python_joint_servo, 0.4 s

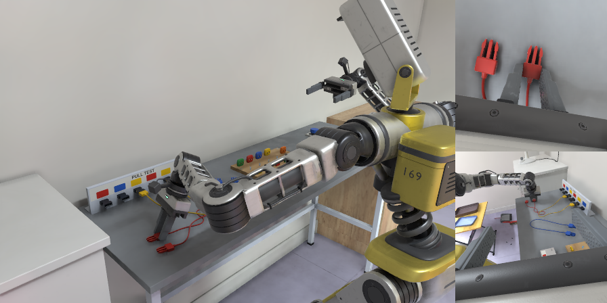R joints 51 40 -21 102 -54 78 -46, 415 -99 1118, -10 98 -18, 99 11 7, 110. L joints -6 75 0 104 -131 94 104, 344 555 816, -1 44 -90, 100 2 0, 25. Torso joints 347. Base. Camera -502 851 1405, 80 -48 -37, -52 -85 0
right.servo_j([0.894, 0.698, -0.366, 1.788, -0.950, 1.355, -0.803])
right.gripper.move(0.110)
left.servo_j([-0.105, 1.316, -0.007, 1.807, -2.286, 1.637, 1.819])
left.gripper.move(0.025)
torso.move(0.347)
base.move(0.000, 0.000, 0.000)

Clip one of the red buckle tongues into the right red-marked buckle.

left.servo_j([-0.191, 1.398, 0.127, 1.873, -2.207, 1.604, 1.664])
left.gripper.move(0.012)
